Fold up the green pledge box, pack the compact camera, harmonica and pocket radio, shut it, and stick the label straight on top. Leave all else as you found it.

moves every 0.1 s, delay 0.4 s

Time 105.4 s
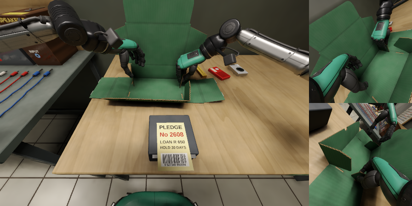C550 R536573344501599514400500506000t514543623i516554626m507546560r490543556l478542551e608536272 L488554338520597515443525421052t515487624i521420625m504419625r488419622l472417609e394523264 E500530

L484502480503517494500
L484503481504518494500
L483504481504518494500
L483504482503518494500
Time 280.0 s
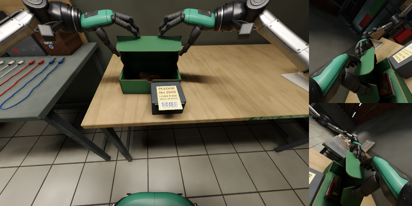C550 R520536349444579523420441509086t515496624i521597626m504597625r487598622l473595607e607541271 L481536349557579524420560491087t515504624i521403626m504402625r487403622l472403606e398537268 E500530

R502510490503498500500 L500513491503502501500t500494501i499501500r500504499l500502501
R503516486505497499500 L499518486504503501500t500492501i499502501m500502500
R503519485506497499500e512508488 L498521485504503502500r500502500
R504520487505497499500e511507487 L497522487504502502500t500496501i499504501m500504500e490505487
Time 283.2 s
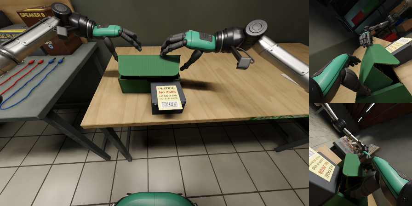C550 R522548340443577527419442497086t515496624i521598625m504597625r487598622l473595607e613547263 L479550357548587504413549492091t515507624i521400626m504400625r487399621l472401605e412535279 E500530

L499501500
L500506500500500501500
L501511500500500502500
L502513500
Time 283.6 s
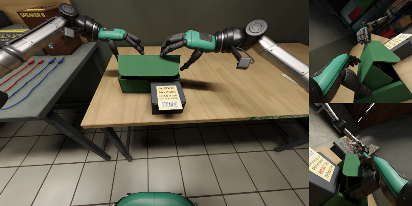C550 R522548340443577527419441497086t515496624i521598625m504597625r487598622l473595607e614547263 L481552358544590504410544492091t515507624i521400626m504400625r487399621l472401605e413535280 E500530

L501512500
L500513500
L500514501i501501500
Lt502502500i501502500
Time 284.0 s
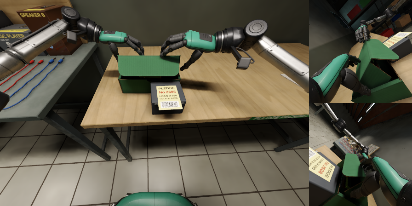C550 R522548340443577527419442497086t515496624i521597626m504597625r487598622l473595607e614547263 L481555358542591504410542492092t515507624i521400626m504400625r487399621l472401605e413535280 E500530

R500501502
Li501503500
Lt503503499
Ri500500499 Lt503504499i501504501
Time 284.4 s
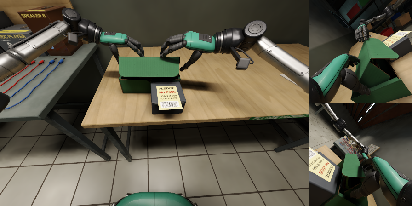C550 R522548340443578527419442497085t515496624i521596626m504597625r487598622l473595607e613547264 L481556358541591505409542492090t514504625i521398625m504400625r487399621l472401605e413536280 E500530

Lt503504498
R501500502499500500500t500503500i500498500m500497500r500499500l500497501
R506499503493502501500t500506500i500493500m500495500r500496500 L501513501i500505501
R512498503486505502500m500495500 Lt503504499
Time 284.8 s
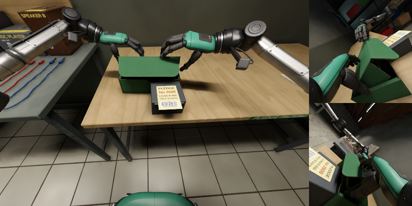C550 R522548340443578527419442497085t515496624i521596626m504597625r487598622l473595607e613547264 L481556358541591505409541492090t514505625i521398624m504400625r487399621l472401605e413536280 E500530

R514496502483507502500t500505500m500495500r500496500 Li500505502
R511493500485508501500t500509501i500496501m500497500r500493500l499502500 Lt504504500
R505488497490512498500t500510501i500495501m500497500r500497500l499503499 L501513501
R499484496494516496500t500499500i500501500m500499500 Lt504504500
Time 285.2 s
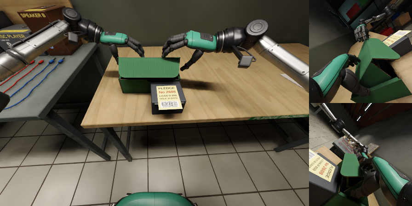C550 R524548340443579523419441502077t515500624i521592625m504594625r487595622l473589609e614547263 L481556358541591505409541492091t514506623i522399625m504400625r487399621l472401605e413536280 E500530

R496482495496517495500t500496499 Li499504501
R494483495497517495500 L500514501t504504500
R494483495497518495500i500501500 Li499503500
R493483495496518495500
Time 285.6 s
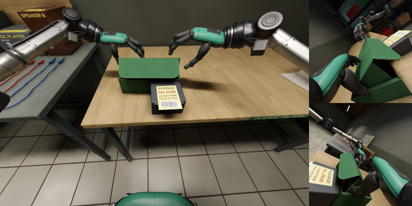C550 R528544339447583517421444526063t515509625i521586626m504589625r487590622l473591609e617543261 L481556358541591505409541492091t514506624i522400626m504400625r487399621l472401605e413536280 E500530

R492484496496518494500e500475500 Lt505505499
R489487497496518494500e496478505
R487491499495518496500
R485496502493518497500 Li501503501
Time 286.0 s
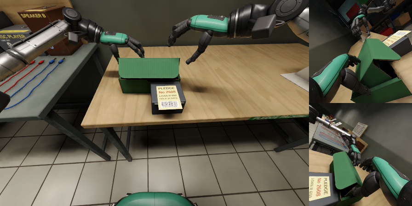C550 R526537337459587526427451548070t515504624i521590625m504589625r487590622l472592608e620535257 L481556358541591505409541492090t514506625i521401626m504400625r487399621l472401605e413536280 E500530

R483499505492517497500
R483500504492517497500 L501504500t501497501
R484503504493517497500 L501505499t500495501
R484504504493517496500 L501507499t499494502
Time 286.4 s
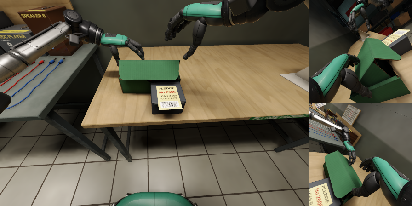C550 R523533335473592529440460569070t515504624i521590625m504589625r487590622l473592608e619526259 L481558358540591504409541492096t517512623i521400625m504400625r487399621l472401605e413536280 E500530

R484505504492518496500 L501508500t499493502
R484504504492518497500e471483518 L501508500t499492502
R485504504492517497500 L501508500t498491502i499504501
R485504504493517496500 L502509500i499506501m500503500r500504500l500503501
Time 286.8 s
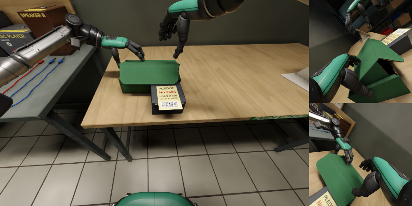C550 R516533337484595525458470586070t515504624i521590625m504589625r487590622l473592608e610521268 L481559358542591504410542492096t518512623i521400625m504400625r487399621l472401605e413537280 E500530

R485505503493517496500 Lt498493502r500506500l500504502
R486508503493516497500 L502508501t499494502i500506502
R490514503495510498500 Lt499491502i500510501m500504500r500506500l500503501
R493520503498504499500
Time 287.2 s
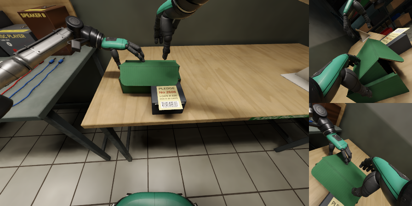C550 R511535338494598517481482597070t515504624i521590625m504589625r487590622l473592608e598514276 L481560358542590504410543492096t517511623i521398625m504400625r487399621l472401605e413538279 E500530

R497521506 Lt499492502i500511502
R499518508
R500514509e500504501 Lt499493502i500509502m500503501
R500513510e499502501 Lt499494502i500508502
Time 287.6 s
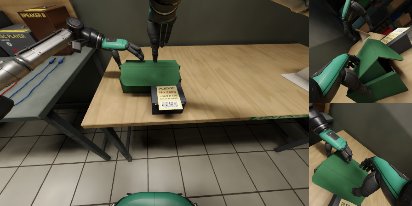C550 R506539339500600510500490600070t515504624i521590625m504589625r487590622l473592608e586511281 L481561358543590504410543492095t516509624i521397624m504402625r487407621l473407608e413539279 E500530

R500511511 Lt499495501
R500510512 Lt499496501i500507501m500502500
R500508514 Lt500497501
R500508514
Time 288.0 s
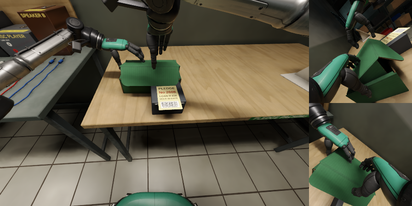C550 R505546342500600510500490600070t515504624i521590625m504589625r487590622l473592608e585514282 L481561358543590504410543492095t516510624i521398624m504403625r488409621l473408608e413539279 E500530

R501509508501500500500 Li500506502
R501511502502500500500t501504501 Lt500497501
R500512498504501500500t502505501
R500513496506501500500t502505501
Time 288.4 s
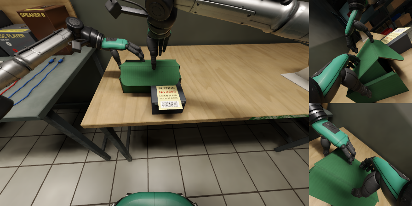C550 R505549347500600510500490600073t514501624i521590625m504589625r487590622l473592608e583515283 L481561358543590504410543492095t516511624i520398624m503403625r488409621l473408608e413539279 E500530

R500513495507500500500t503504501 Lt501493502i502506501m501502501
R500514495507500500500 Lt502491503i501506501
R500515495506500500500t503500500 Li501505501
R500514495506500500500 Lt503493502
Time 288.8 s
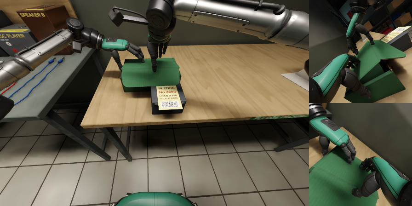C550 R505552348500599513500487599070t513504624i521590625m504589625r487590622l473592608e584517283 L481561358543590504410543492094t513511623i519400625m503404625r488409621l473408608e413539279 E500530

R500511497t503496500 Lt504497501i500494500m500495500r500491500l500493497
Rt503494500 L503500499i500493499
Rt503493500 Lt505496501
Rt503492500 Lt505495501l500497499
